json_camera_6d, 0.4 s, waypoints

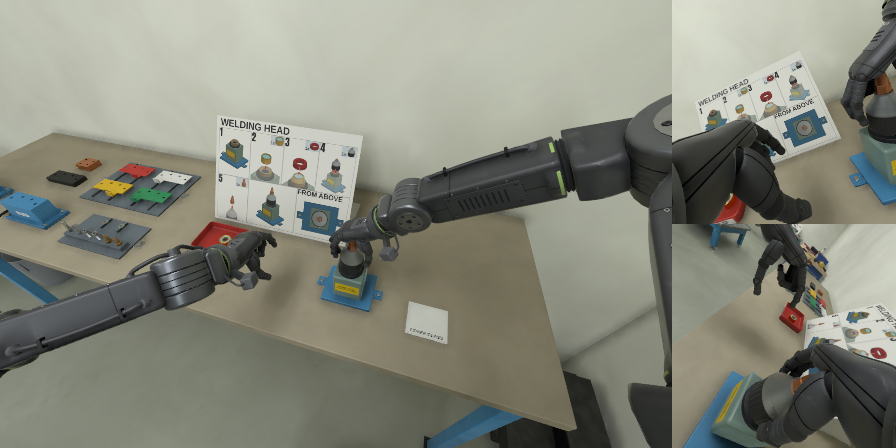R 34 72 602, 1 71 70, -89 -31 33, 57, tips 13 5 105, 20 75 105, 5 74 105, -9 34 55, -18 33 50. L -137 73 576, 34 47 81, -6 88 -48, 39, tips 13 -4 104, 13 -75 105, 6 -36 62, -8 -34 56, -18 -33 50. Base. Head -6 45. Camera 604, 0 -70 -71
{"right": {"position": [0.034, 0.072, 0.602], "rotation": [-0.449, 0.632, -0.631, -0.893, -0.309, 0.327], "gripper": 0.057, "thumb": [0.013, 0.005, 0.105], "index": [0.020, 0.075, 0.105], "middle": [0.005, 0.074, 0.105], "ring": [-0.009, 0.034, 0.055], "little": [-0.018, 0.033, 0.050]}, "left": {"position": [-0.137, 0.073, 0.576], "rotation": [0.938, -0.115, -0.327, -0.061, 0.875, -0.480], "gripper": 0.039, "thumb": [0.013, -0.004, 0.104], "index": [0.013, -0.075, 0.105], "middle": [0.006, -0.036, 0.062], "ring": [-0.008, -0.034, 0.056], "little": [-0.018, -0.033, 0.050]}, "base": [0.000, 0.000, 0.000], "head": [-0.105, 0.787]}

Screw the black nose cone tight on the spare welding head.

{"right": {"position": [0.034, 0.071, 0.602], "rotation": [0.225, 0.688, -0.690, -0.974, 0.160, -0.159], "gripper": 0.057, "thumb": [0.013, 0.005, 0.105], "index": [0.020, 0.075, 0.105], "middle": [0.005, 0.074, 0.106], "ring": [-0.009, 0.033, 0.055], "little": [-0.017, 0.033, 0.050]}, "left": {"position": [-0.135, 0.073, 0.576], "rotation": [0.938, -0.114, -0.327, -0.061, 0.875, -0.480], "gripper": 0.039, "thumb": [0.013, -0.004, 0.104], "index": [0.013, -0.075, 0.105], "middle": [0.006, -0.036, 0.062], "ring": [-0.008, -0.034, 0.055], "little": [-0.018, -0.033, 0.049]}, "base": [0.000, 0.000, 0.000], "head": [-0.105, 0.787]}
